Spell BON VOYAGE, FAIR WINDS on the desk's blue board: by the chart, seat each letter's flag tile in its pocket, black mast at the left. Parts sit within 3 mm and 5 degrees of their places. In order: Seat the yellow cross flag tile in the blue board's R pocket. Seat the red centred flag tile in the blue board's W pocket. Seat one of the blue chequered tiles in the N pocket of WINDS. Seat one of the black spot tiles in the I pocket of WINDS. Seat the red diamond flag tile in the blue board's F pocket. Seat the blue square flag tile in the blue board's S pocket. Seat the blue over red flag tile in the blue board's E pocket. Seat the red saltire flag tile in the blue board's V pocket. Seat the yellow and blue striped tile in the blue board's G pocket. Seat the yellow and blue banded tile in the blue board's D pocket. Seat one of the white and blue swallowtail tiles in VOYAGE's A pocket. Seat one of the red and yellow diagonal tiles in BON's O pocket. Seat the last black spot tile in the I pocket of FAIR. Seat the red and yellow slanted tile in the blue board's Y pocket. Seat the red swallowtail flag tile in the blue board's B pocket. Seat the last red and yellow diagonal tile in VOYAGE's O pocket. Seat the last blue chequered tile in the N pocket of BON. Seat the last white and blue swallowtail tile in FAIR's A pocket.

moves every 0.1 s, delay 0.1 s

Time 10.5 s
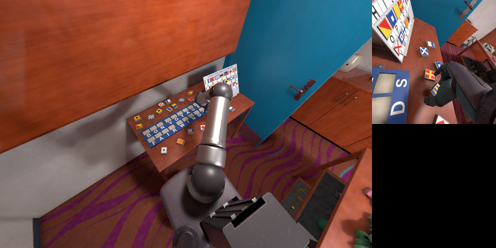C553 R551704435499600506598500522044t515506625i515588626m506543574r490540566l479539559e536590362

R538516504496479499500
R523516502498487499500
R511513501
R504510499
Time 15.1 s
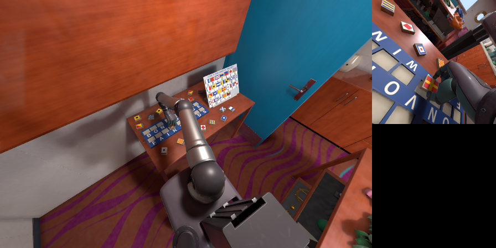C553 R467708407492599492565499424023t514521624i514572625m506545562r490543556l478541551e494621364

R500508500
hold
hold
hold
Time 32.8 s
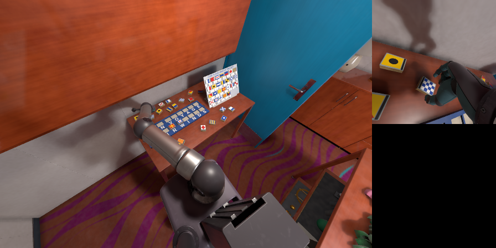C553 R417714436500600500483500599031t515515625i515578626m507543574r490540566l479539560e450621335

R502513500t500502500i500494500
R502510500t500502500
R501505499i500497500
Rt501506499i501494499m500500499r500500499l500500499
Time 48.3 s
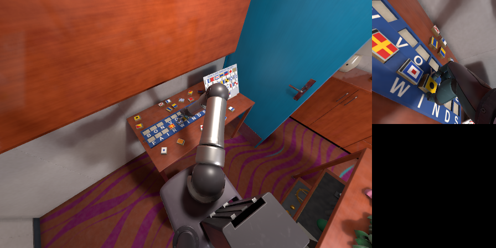C553 R495716432522596518439499579024t515518624i515570625m507545562r490543556l478542551e531592363

hold
R500500499501500499500
hold
hold
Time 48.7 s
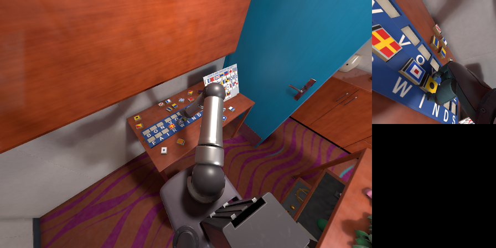C553 R495716432525595520439499579024t515518624i515570625m507545562r490543556l478542551e529591363

R500499499
Rt501506499i501494499
R500498499t501500500i500499500
Rt500498500i500502500
R500497499t500496500i500504500
R500494499t500490500i500513500m500499503r500499502l500499501
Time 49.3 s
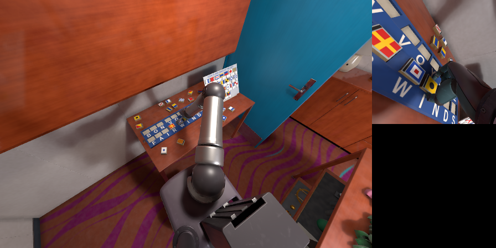C553 R495716432526594521439499579026t515517624i514571625m507545562r490543556l478542551e529591363

R500488499t500487500i501516500m500499507r500497503l500498505
R504480497500498501500t500492500i500512500m500498507r500498506l500499504
R510473493499494502500m500499507r500499504l501498504
R522473486496487504500i500501500m499500505l501499504
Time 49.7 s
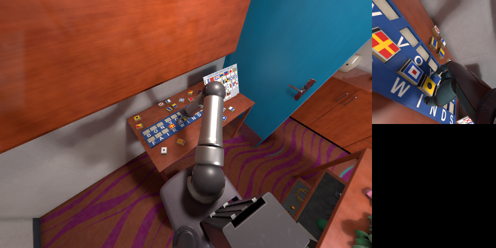C553 R496712431525595521438499578045t515505624i515587625m507543569r490540560l478540555e531587361

R535478477494477506500t500501500r500501504l501499504
R547485470491469507500m500501502
R556491465489463507500r500500502
R560495464488461507500m500500501r500500502l500500501e583532458
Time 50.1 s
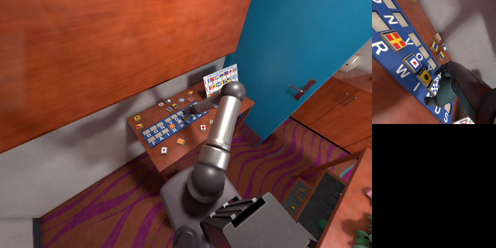C553 R504706425516597519423500564044t515506624i515587625m506543573r490541564l479539559e551586355

R562499462487460506500r500499501
R559504463487462505500
R552509466488465504500
R540514473490472502500
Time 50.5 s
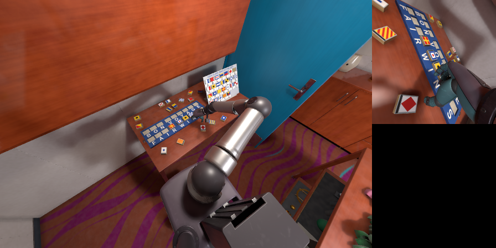C553 R525706412503600508402501520044t515506624i515587625m506543574r490540566l479539560e576598342

R526516482493481501500
R514515490495490500500r500500501
R506512495
R502508498
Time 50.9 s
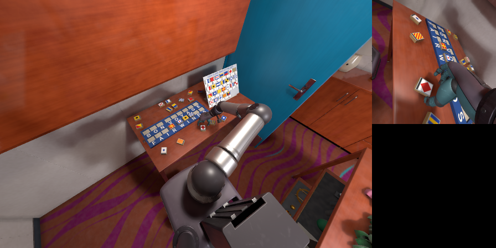C553 R533710407500600501400500499044t515506624i515587625m506543574r490540566l479539560e576603343

hold
hold
hold
hold
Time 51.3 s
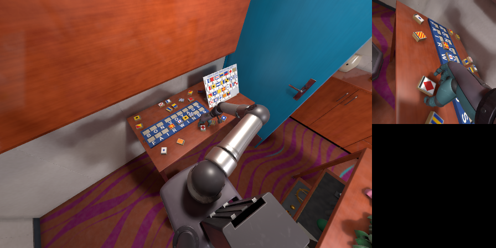C553 R534712406500600500400500498044t515506624i515587625m506543574r490540566l479539560e576605343

R499503498t500511500i500488500
R499507498500499501500
R499512498t500511500i500489500
R499515498t500509500i500495500
R499514498t500502500i500495500
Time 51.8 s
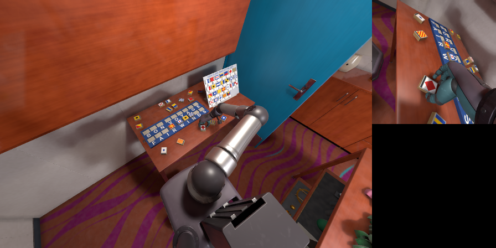C553 R534716406499600500400499497026t515518624i515575626m506543574r490540566l479539560e576608344

R499511499t500502500
R500505499t500499500i500498500
Rt500506499i500494499m500500499r500500499l500500499
Rt501511498i501490498m500500497r500500497l501500497
